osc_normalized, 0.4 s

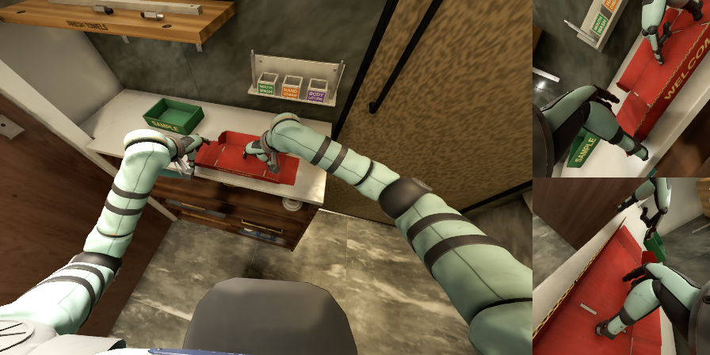R 540 65 811, 13 -5 -99, 38 93 0, 58, tips 13 -9 102, 13 88 104, 5 37 63. L 528 243 849, 21 10 -97, -93 33 -17, 61, tips 13 10 103, 13 -89 103, 5 -37 63. Base. Camera 174 6 1284, 54 4 -84, 6 -100 -1

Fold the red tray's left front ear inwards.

[0.000, 0.000, 0.000, 0.000, 0.000, 0.000, -0.08, 0.000, 0.000, 0.000, 0.000, 0.000, 0.000, 0.000, 0.000, 0.000, 0.167, -0.011, -0.027, -0.047, -0.146, 0.010, -0.51, 0.000, 0.000, 0.000, 0.000, 0.000, 0.000, 0.000, 0.000, 0.000, 0.000, 0.000, 0.000]
